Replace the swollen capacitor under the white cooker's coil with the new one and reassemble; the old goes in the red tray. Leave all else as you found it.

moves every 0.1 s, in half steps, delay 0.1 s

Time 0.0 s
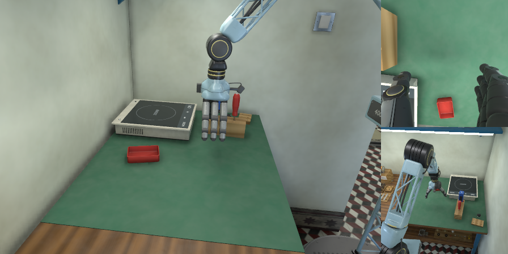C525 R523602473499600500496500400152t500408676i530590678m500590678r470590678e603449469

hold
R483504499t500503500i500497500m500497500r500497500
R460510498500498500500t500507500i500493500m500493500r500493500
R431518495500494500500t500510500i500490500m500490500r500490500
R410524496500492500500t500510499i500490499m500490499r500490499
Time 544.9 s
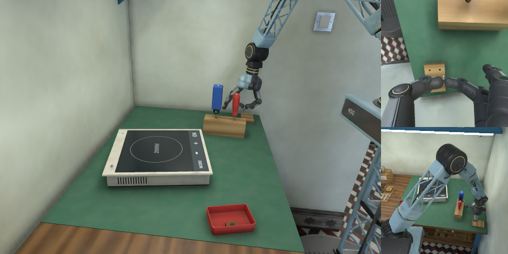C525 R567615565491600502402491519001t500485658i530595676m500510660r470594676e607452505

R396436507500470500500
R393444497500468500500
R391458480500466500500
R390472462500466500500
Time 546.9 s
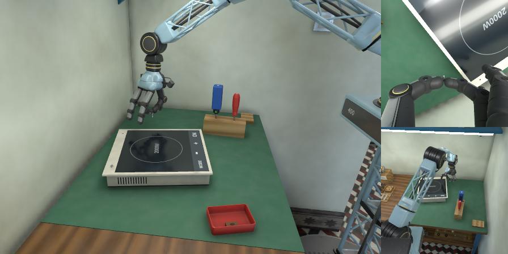C525 R455607500496600492447491416001t500485658i530594676m500510660r470594676e557485479

R409512429500472503500
R418512436500476503500
R437518451501482501500
R463524468500490500500
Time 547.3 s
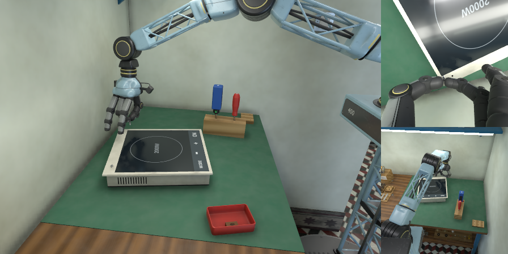C525 R439610488497600492462491408001t500485658i530594676m500510660r470594676e547502471

R484522485499494501500
R494512500500498503500
hold
hold
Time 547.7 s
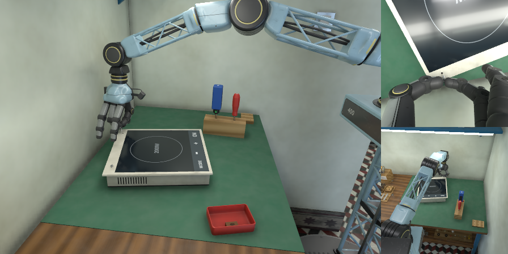C525 R435614485497600492465491407001t500485658i530594676m500510660r470594676e545507470

hold
R504502502
R507506502
R506508503
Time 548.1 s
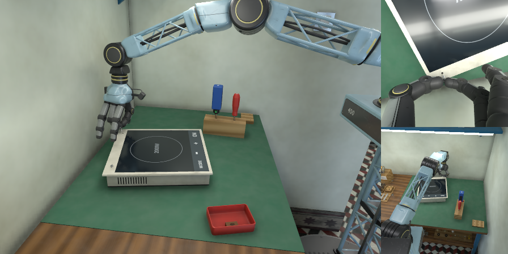C525 R436614485497600492465491407001t500485658i530594676m500510660r470594676e545506471

R501506501
R500506500
R500506500
R500506500
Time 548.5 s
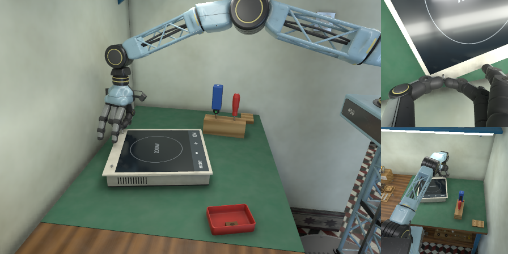C525 R436616485497600492465491407001t500485658i530594676m500510660r470594676e545506471

R500506500
R500506500t500505497m500494497
R500506500
R500504500
